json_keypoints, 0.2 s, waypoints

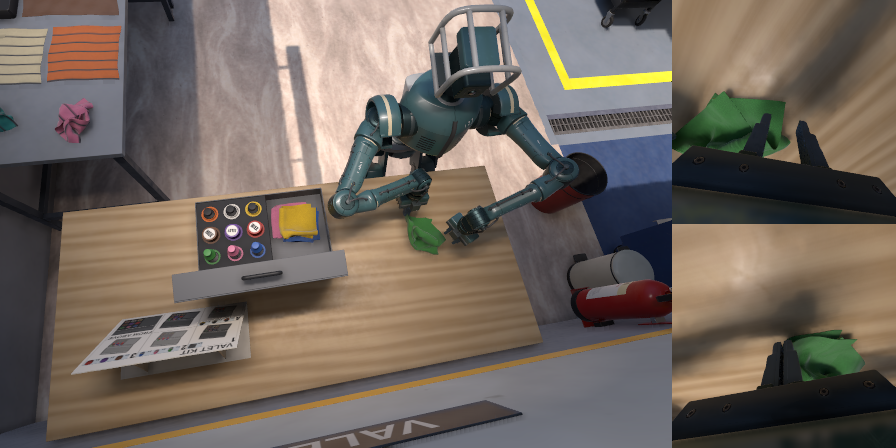R 295 -105 49, 23 0 -97, 0 100 0, 2. L 427 36 71, 0 0 -100, 92 40 0, 36. Base. Camera 678 -597 1287, -29 16 -94, 20 98 10
{"right": {"points": [267.8, -105.0, 165.7, 295.1, -116.3, 48.9, 295.1, -94.0, 48.9]}, "left": {"points": [427.1, 35.7, 191.1, 453.1, 47.2, 71.2, 401.5, 24.7, 71.0]}, "base": [0.0, 0.0, 0.000]}

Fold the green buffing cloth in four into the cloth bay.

{"right": {"points": [264.8, -91.0, 158.7, 291.2, -102.3, 41.7, 291.2, -79.3, 41.7]}, "left": {"points": [423.3, 22.3, 160.6, 449.2, 33.2, 40.6, 397.4, 11.4, 40.6]}, "base": [-0.1, 0.0, 0.000]}
